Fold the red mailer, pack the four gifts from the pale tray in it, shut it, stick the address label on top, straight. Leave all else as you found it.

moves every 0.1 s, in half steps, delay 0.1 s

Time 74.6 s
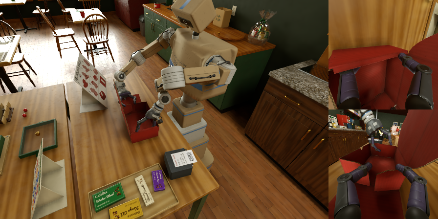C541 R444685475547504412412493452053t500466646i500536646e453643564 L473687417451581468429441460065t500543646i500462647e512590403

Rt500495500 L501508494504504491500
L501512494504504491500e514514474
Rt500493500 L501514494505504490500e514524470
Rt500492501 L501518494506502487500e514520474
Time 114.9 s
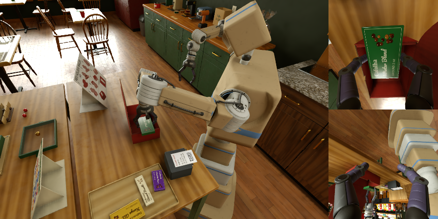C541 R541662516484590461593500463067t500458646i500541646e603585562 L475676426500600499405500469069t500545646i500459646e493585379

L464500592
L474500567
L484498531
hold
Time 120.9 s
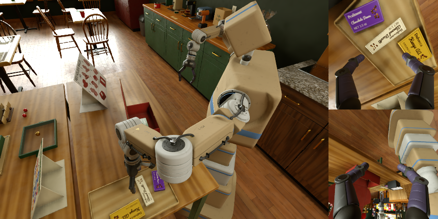C541 R541661516484590460593500463067t500458646i500541646e603585562 L473682336502600496503496400088t500553646i500448646e512594309

L472516397495432503500
L476514411497442502500
L483510428497456502500
L490502461497476502500
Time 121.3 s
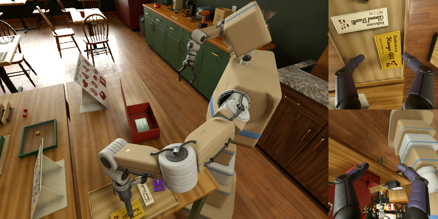C541 R541661516484590461593500463067t500458646i500541646e603585562 L467686315504600496546494411088t500553646i500448646e512597308

hold
L501496502498498501500
hold
hold
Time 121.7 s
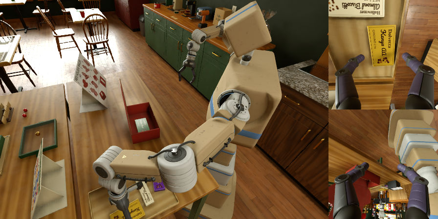C541 R541661516484590461593500463067t500458646i500541646e603585562 L466687312504600495553493415088t500553646i500448646e512597308

hold
hold
L502496503
L502496506
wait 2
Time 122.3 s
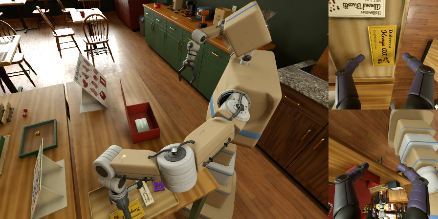C541 R541661516484590461593500463067t500458646i500541646e603585562 L466687313504600494553493415088t500553646i500448646e512597309

hold
L506520498t500502500i500498500
L510542496
L507544496501502502500t500502500
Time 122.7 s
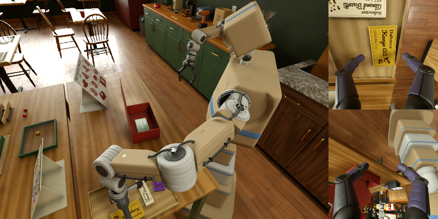C541 R541661516484590461593500463067t500458646i500541646e603585562 L467690313504600494553493415090t500553646i500447647e512598309

L503536498
L503524501
L502516503
L496508512
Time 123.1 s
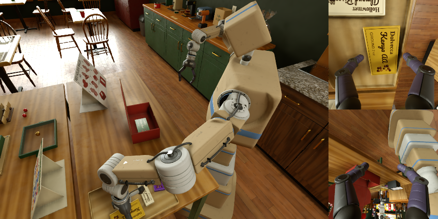C541 R541661516484590461593500463067t500458646i500541646e603585562 L467697312503600495552494415092t500555646i500446647e511601309

L490502521
L487496527
L487496527
L494496516
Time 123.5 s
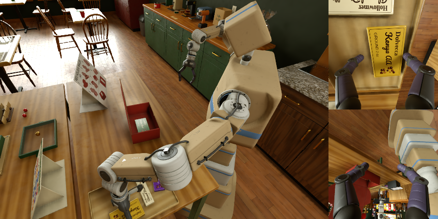C541 R541661516484590461593500463067t500458646i500541646e603585562 L464698316503600495552494415092t500555646i500446647e508601313

hold
L506496494
L510498489
L510502489504500502500
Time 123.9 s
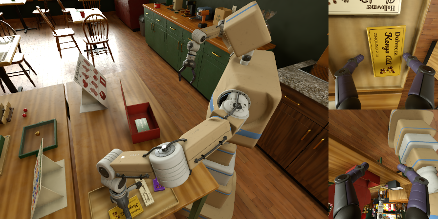C541 R541661516484590461593500463067t500458646i500541646e603585562 L464698317503600495552494415092t500555646i500446647e508601312

L507504496506500506500
L503502498505500504500
hold
hold
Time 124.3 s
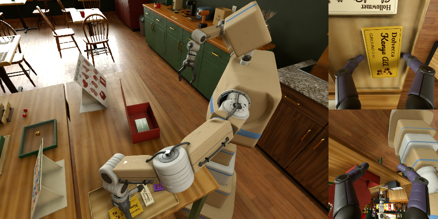C541 R541661516484590461593500463067t500458646i500541646e603585562 L464699316501600498552498415092t500555646i500446647e510602310

hold
Lt500494500i500505500
hold
R503498501 Lt500495500i500505500
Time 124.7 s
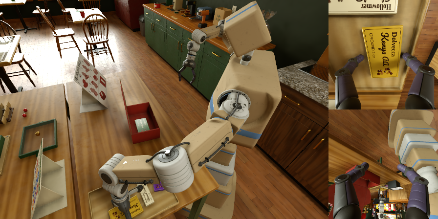C541 R541661516484590461593500463067t500458646i500541646e603585562 L464699316501600498552498415085t500551646i500449646e510602310

Li500505500
Li500505500
Lt500499500i500505500
Lt500497500i500505500
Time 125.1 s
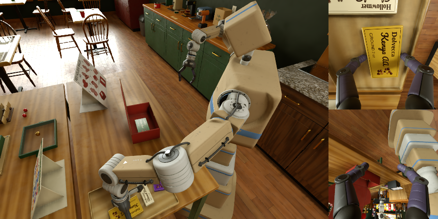C541 R541661516484590461593500463067t500458646i500541646e603585562 L464699316501600498552498415078t500549646i500454646e510602310

Lt500496500i500505500
Li500505500
Lt500501500i500501500
Lt500496500i500509500
Lt500490499i500516498
Lt500486499i500521497
hold
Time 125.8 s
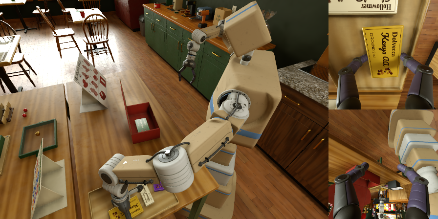C541 R541661516484590461593500463067t500458646i500541646e603585562 L464699316501600498552498415069t500545646i500459646e510602310

Lt500484498i500522496
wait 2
L503488501t500485499
L504474502
L506436510500504500500
L510404522500514500500
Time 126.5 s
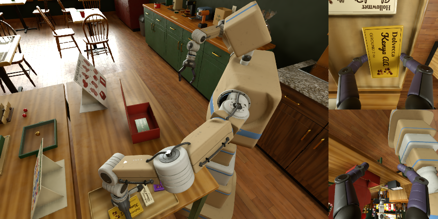C541 R541661516484590461593500463067t500458646i500541646e603585562 L465696316501600498552498414069t500545646i500459646e512600309

L518414555500536500500
L530448588500558500500
L533474604499570498500
L534480609499574498500
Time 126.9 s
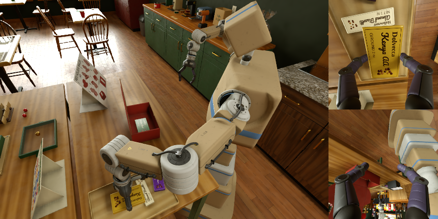C541 R541661516484590461593500463067t500458646i500541646e603585562 L468682329499600498525498403069t500545646i500459646e513596308

L534482606502572499500e470476535
L535484603502570499500e469476536
L536484605502570499500
L535484608501570497500e458472560
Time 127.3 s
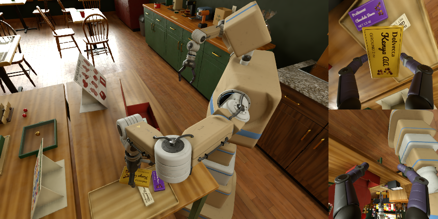C541 R541661516484590461593500463067t500458646i500541646e603585562 L475679351498600498474497403069t500545646i500459646e506592315

L535484608500572500500e459462569
L535484608500572500500
L534484606502572499500
L532484606502568499500
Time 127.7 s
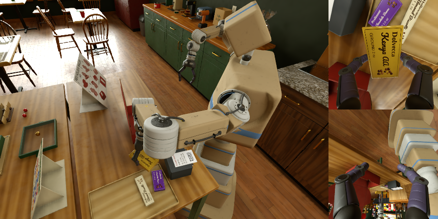C541 R541661516484590461593500463067t500458646i500541646e603585562 L481677373497600498430496429069t500545646i500459646e498585331

L523486611502564499500
L513488617502556499500e474482612
L493492623502538499500
L474496623500518500500
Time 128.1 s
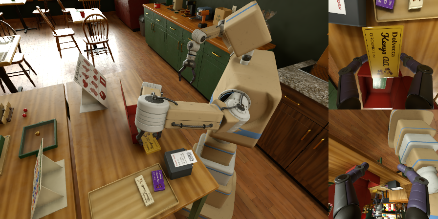C541 R541662516484590461593500463067t500458646i500541646e603585562 L485674397498600499406497465069t500545646i500459646e493582352

L461500622
L458500617
L455502616503500501500
L456502613
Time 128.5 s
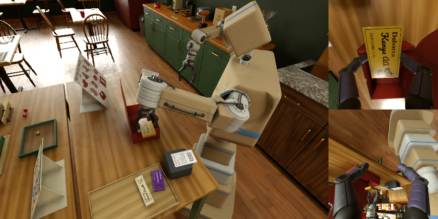C541 R541662516484590461593500463067t500458646i500541646e603585562 L477675422498600498405498469069t500545646i500459646e493584379

L462500593
L472498568
L484496531
L493498507
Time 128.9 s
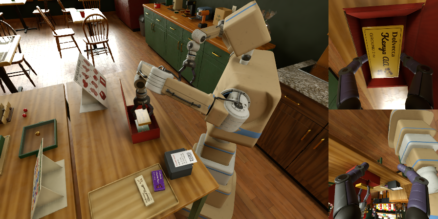C541 R541662516484590460593500463067t500458646i500541646e603585562 L470676440499600499405498470069t500545646i500459646e500589397

hold
hold
L502496496
hold
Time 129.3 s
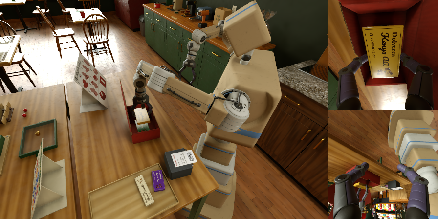C541 R541662516484590460593500463067t500458646i500541646e603585562 L469676440498600499405498469069t500545646i500459646e500589397

L504496495
L505496492
hold
hold
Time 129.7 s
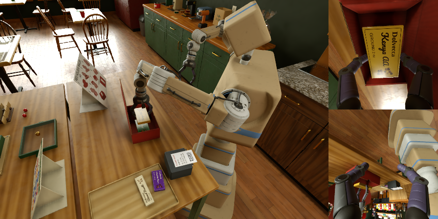C541 R541662516484590460593500463067t500458646i500541646e603585562 L470675440498600499405498469069t500545646i500459646e500588396

L501498494
hold
L502508496
L501536497
L499564498
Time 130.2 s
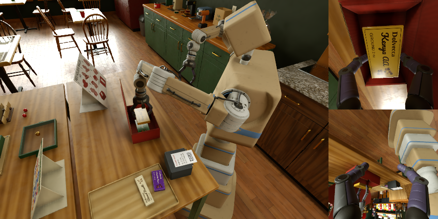C541 R541662516484590460593500463067t500458646i500541646e603585562 L470677440498600499405498469069t500545646i500459646e499591397

L499576498
L501570497
L503550498
L502526496
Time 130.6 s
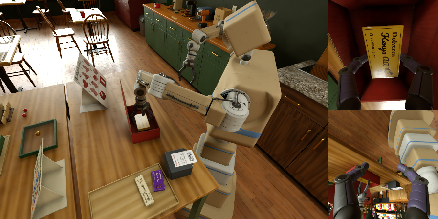C541 R541662516484590460593500463067t500458646i500541646e603585562 L469692440498600499405498469069t500545646i500459646e500601399

L502512496
L502506496
L503502498
hold
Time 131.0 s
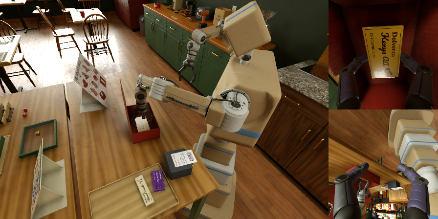C541 R541662516484590460593500463067t500458646i500541646e603585562 L469695440498600499405498469069t500545646i500459646e500602400

hold
Lt500490499i500514498
Lt500498500i500503500
Lt500502500i500499500
Lt500503500i500497500
Lt500506500i500492500
Lt500508500i500489500
Lt500504500i500492500
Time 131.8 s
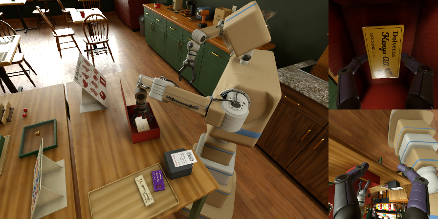C541 R541662516484590460593500463067t500458646i500541646e603585562 L469696440498600499405498469080t500551646i500454647e500603400

hold
Lt500498500
hold
L502482496
L502436496
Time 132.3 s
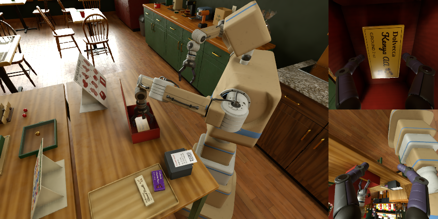C541 R541662516484590460593500463067t500458646i500541646e603585562 L469696440498600499405498469088t500552646i500448646e500602399

L506396487
L516390459e481412444
L529412430
L539448402
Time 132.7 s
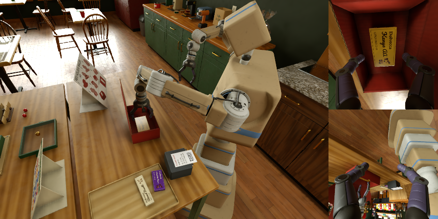C541 R541662516484590460593500463067t500458646i500541646e603585562 L471677436497600500405497469088t500552646i500448646e496586387

L545478384499500498500
L547492376
L548496375
L548496377499494498500e505492388
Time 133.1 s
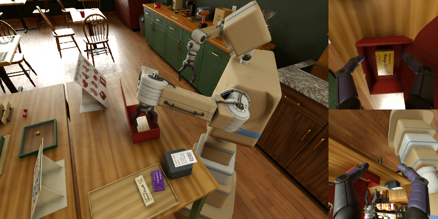C541 R541662516484590460593500463067t500458646i500541646e603585562 L479672413496600500405497469088t500552646i500448646e492582361

L548502377499482498500
L540510384501460497500
L533518391500442496500
L525522406500432496500
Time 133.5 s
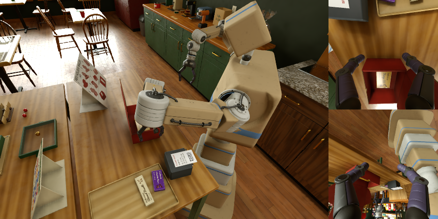C541 R541661516484590460593500463067t500458646i500541646e603585562 L488674389497600500412497452088t500552646i500448646e495584338

L521524418501430497500
L519524426499430498500
L520524428499430498500e528522440
L519522429500430500500e534520438
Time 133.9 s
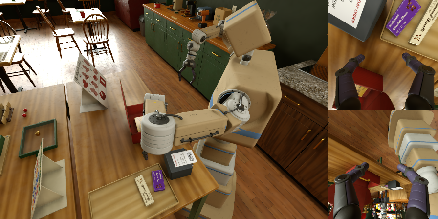C541 R541661516484590460593500463067t500458646i500541646e603585562 L492679372499600499447499415088t500552646i500448646e501589323

L518522427502430499500e542524435
L519524426502430499500
L518522432500432500500
L515518441500444500500
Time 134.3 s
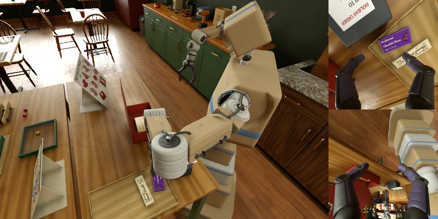C541 R541661516484590460593500463067t500458646i500541646e603585562 L496684358499600500494500400088t500552646i500448646e511595310

L511512458500458500500
L507506477500478500500
hold
hold
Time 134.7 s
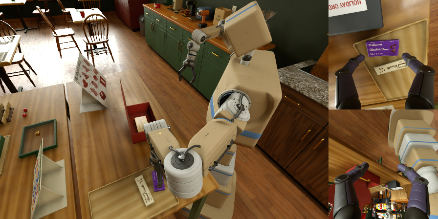C541 R541661516484590460593500463067t500458646i500541646e603585562 L497687350500600500519500402088t500552646i500448646e516598305

L503496501
hold
L503498501t500508500i500492500
L503502501t500514501i500483500
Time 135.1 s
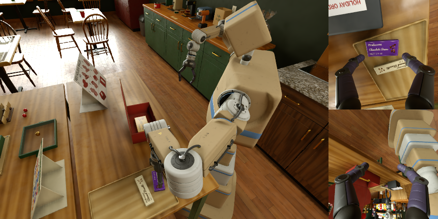C541 R541661516484590460593500463067t500458646i500541646e603585562 L497687350500600500519500402088t500553646i500448647e516598305

L501506502i500484500
L501506502t500510500
L501506502t500506500
L503506501t500503499
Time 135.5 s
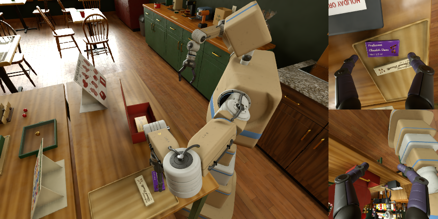C541 R541661516484590460593500463067t500458646i500541646e603585562 L497688351500600500519500402121t500568647i500431647e515598306

L503506501
L503506501500498500500
L503506501
L501506502
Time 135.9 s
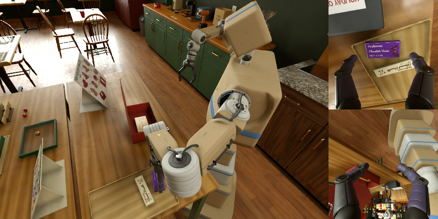C541 R541661516484590460593500463067t500458646i500541646e603585562 L497690351500600500520500402123t500570646i500430647e515598306

L501506502
L503508501
L503512501
L503526501
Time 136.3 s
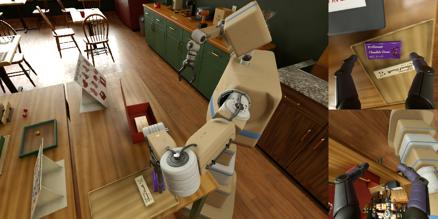C541 R541661516484590460593500463067t500458646i500541646e603585562 L497692351500600500520500402123t500570646i500430647e514599307

L503536501
L503534501
L502520499500500500500
L502508499
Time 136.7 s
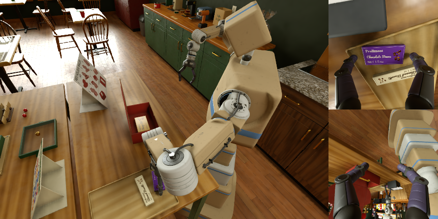C541 R541661516484590460593500463067t500458646i500541646e603585562 L497699351500600500520500402123t500570646i500430647e512601308

hold
hold
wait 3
L501498502
L500498504
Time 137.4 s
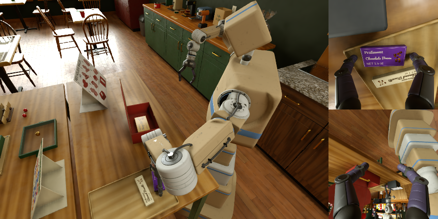C541 R541661516484590460593500463067t500458646i500541646e603585562 L497700351500600500520500402123t500570646i500430647e512602308

hold
hold
hold
Lt500493500i500505500
hold
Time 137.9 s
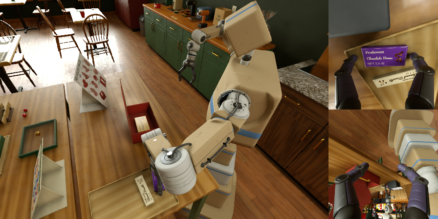C541 R541661516484590460593500463067t500458646i500541646e603585562 L497700352500600500520500402120t500568646i500432647e511602309

Li500505500
Lt500498500i500505500
Li500505500
Lt500498500i500505500
Lt500497500i500505500
Lt500497500i500505500
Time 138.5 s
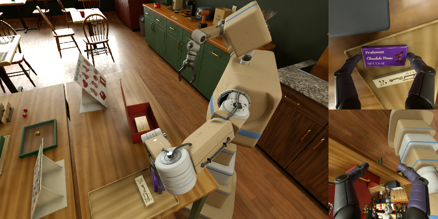C541 R541661516484590460593500463067t500458646i500541646e603585562 L497700352500600500520500402104t500562646i500441647e511602309

Lt500497500i500505500
Lt500497500i500505500
Lt500501500i500501500
Lt500497501i500507501
Lt500490502i500515501
Lt500485501i500522500
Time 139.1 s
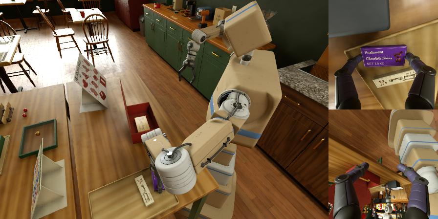C541 R541661516484590460593500463067t500458646i500541646e603585562 L497700352500600500520500402097t500559646i500446647e511602309

hold
Lt500484500i500523499
L502498499
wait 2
L502490499
L503476501
